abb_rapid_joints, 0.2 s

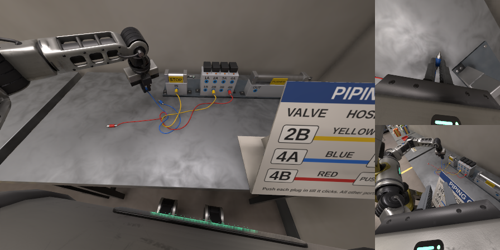R joints 31 70 41 107 -41 109 -14, 255 -335 402, 30 83 -47, 94 -34 0, 28. L joints 86 44 -92 91 -111 84 91, 539 254 58, 26 19 -95, 66 -75 3, 11. Torso joints 389. Base. Head 8 53. Camera 113 10 403, 59 8 -80, 14 -99 0
T_ROB_R: MoveAbsJ [31.1,69.8,40.6,107.0,-41.2,108.5,-14.2], vmax, fine, tool0;
T_ROB_R: g_MoveTo 28.1;
T_ROB_L: MoveAbsJ [86.3,43.9,-91.6,91.5,-111.2,84.1,90.8], vmax, fine, tool0;
T_ROB_L: g_MoveTo 11.4;
Set_torso [389.1];
Set_base [0.0,0.0,0.0];
Set_head [8.1,53.3];

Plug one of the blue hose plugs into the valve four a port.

T_ROB_R: MoveAbsJ [31.1,69.7,40.6,106.9,-41.3,108.6,-14.3], vmax, fine, tool0;
T_ROB_L: MoveAbsJ [86.7,49.4,-90.3,105.4,-111.3,84.9,94.5], vmax, fine, tool0;
T_ROB_L: g_MoveTo 0.0;
